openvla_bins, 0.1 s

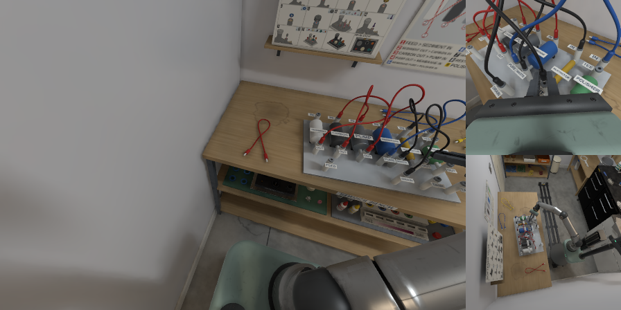R 710 1 623, -47 -30 83, 84 -43 33, 13. Base. Camera 1422, 0 -59 -80

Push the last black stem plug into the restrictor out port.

128 129 129 129 128 128 0 128 128 128
